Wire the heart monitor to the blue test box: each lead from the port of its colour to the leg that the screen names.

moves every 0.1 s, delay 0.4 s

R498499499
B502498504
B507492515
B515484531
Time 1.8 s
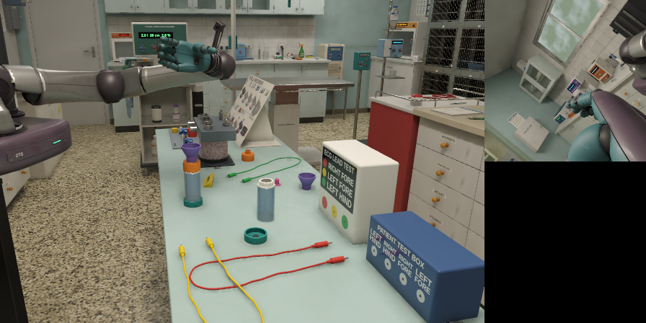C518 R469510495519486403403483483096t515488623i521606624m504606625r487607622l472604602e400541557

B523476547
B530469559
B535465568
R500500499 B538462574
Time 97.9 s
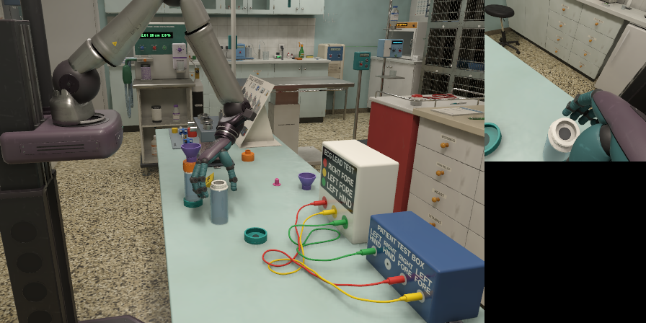C518 R486599494521592467415500447071t515504625i521590626m504590625r488591622l472592608e459475517

Rt500509500i500489500m500489500r500488500l500495500
Rt500509500i500495500m500495500r500495500l500496500
Rt500508500i500494500m500494500r500494500
Rt500502499i500498499m500499499r500495500l500497500
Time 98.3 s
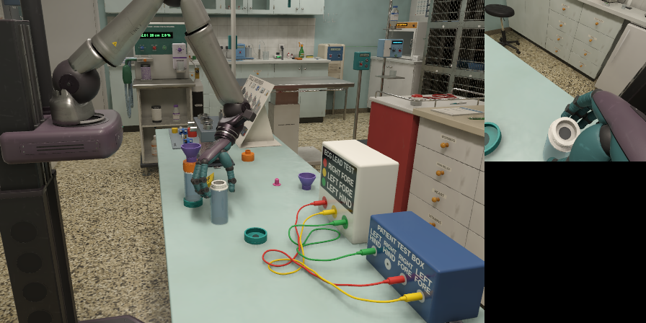C518 R486599494521592467415500447053t515512625i521580626m504580625r488581622l472578609e459475517

Rt500505499i500495499m500498499
Rt500509498i500495499m500498499
hold
Rt501511498i500493499m500495499r500498500l501497500
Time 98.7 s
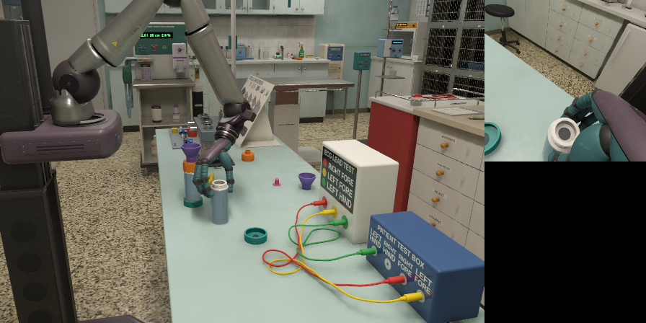C518 R486599494521592467415500447042t515517625i521574626m504574626r488573622l472573609e459475517

hold
hold
R499490499l500499500
R499480499
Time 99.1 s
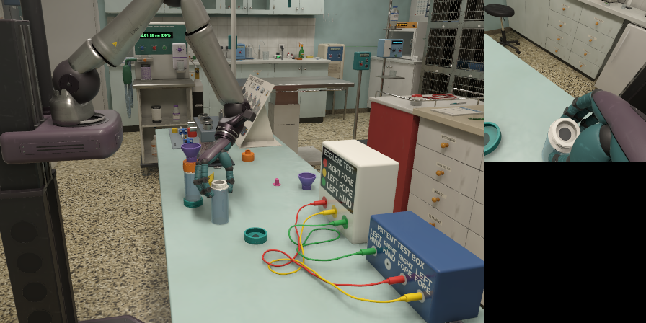C518 R486599494521592467415500447042t515518624i521574625m504574625r488569622l472571609e459475517

R500469499
R502465500
R511465501
R523470503
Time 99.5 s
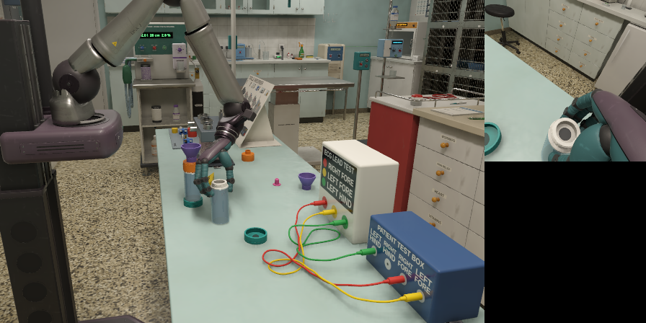C518 R486598494521592467415500447041t516517624i521573625m504574625r488567622l473569609e459475517

R538477504e504503503
R550485506e514514504
R557494506e523524505
R559503507e528531505
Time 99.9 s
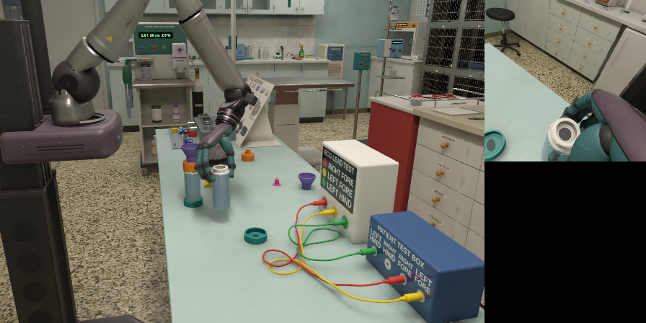C518 R487588495521592467415500447041t516517624i521573625m504574625r488567622l472569609e453468516

R551511505
R539518504
R524524502
R512528501
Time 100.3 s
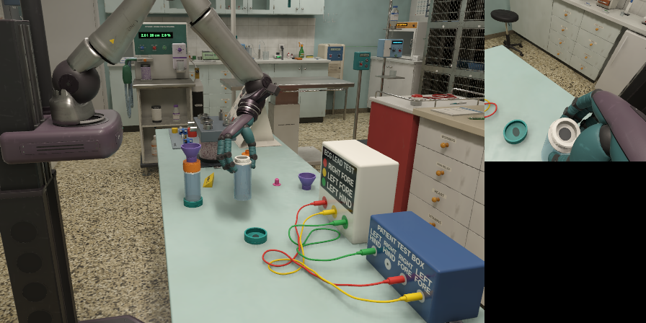C518 R503583496521592467415500447041t516517624i521573625m504574625r488567622l472569609e456471516

R504529500
R500527500
R499522500
R499516500
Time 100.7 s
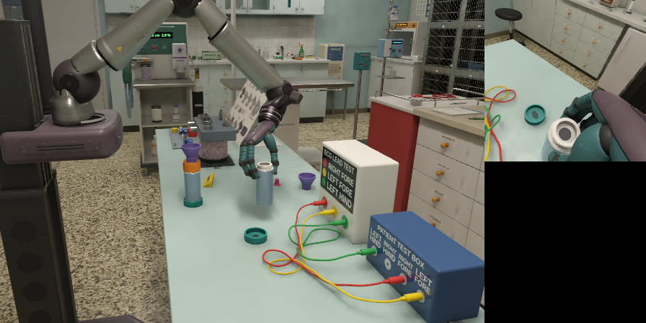C518 R516590498521592467415500447041t516517624i521573625m504574625r488567622l472569609e466483518

Rt499510499
R499504499501500500500
hold
hold
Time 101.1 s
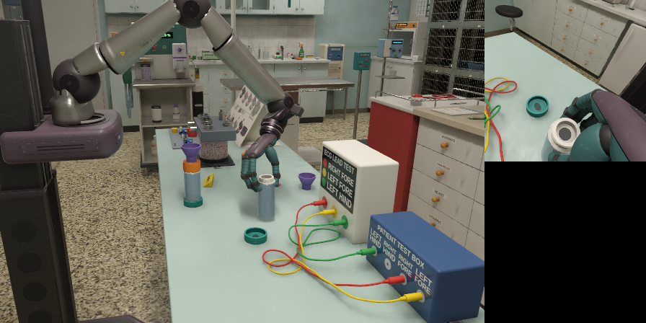C518 R516597498521592467415500447041t516517624i521573625m504574625r488567622l472569609e468487518

hold
Rt501508499i500495499m500497499
Rt500503500i500498500m500499500
Rt500499500i500501500m500501500r500501500l500501500
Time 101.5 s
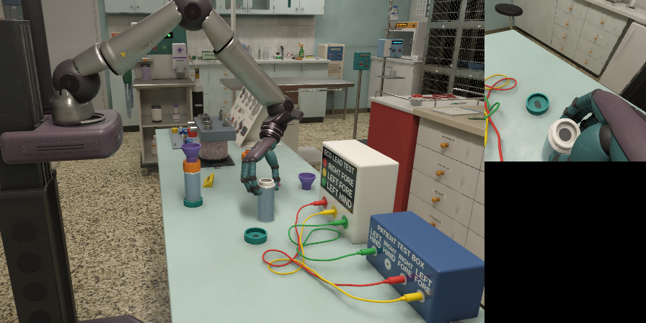C518 R516599498521592467415500447041t514517624i521573625m504573625r488567622l472569609e469489518

Rt500497500i500503500m500503500r500504500l500504500
Rt500495500i500505500m500505500r500506500l500506500
Rt500486500i500516500m500515500r500520500l499521500
Rt500489500i500513500m500513500r500518500l500519500
Rt500494500r500514499
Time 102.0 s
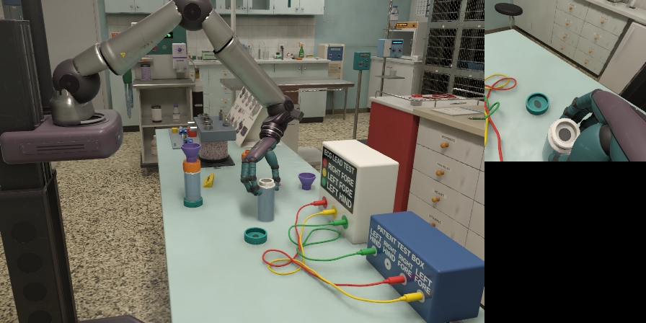C518 R516599498521592467415500447043t515516625i521574626m504574626r488567622l472569609e469489518

Rl501503499
hold
R499498500r500501500
R499491500
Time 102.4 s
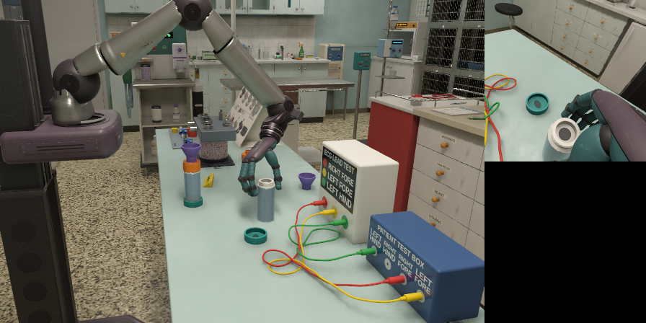C518 R516599498521592467415500447067t514505625i521587626m504587626r488584622l471588609e469489518

R499481500t501493500i500507500m500507500r500507500l500507497
R496472501t501484498i500514499m500517500r500517500l500511495
R492467503r500515500
R479466508i500507499r500509500
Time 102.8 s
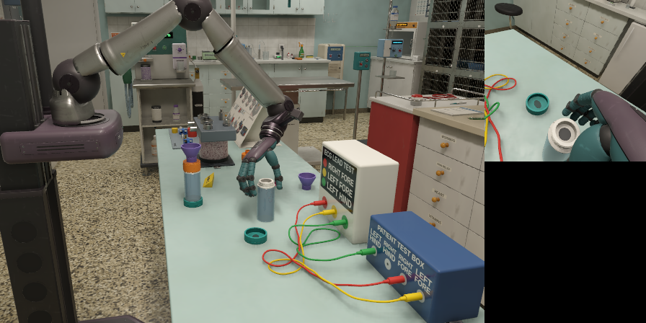C518 R516599498521592467415500447070t514504625i521589626m504589625r488590621l473590609e469489518

R467466514i500504499l499507496
R457467518l499506497e469462508
R453468520
R459473517i500501500
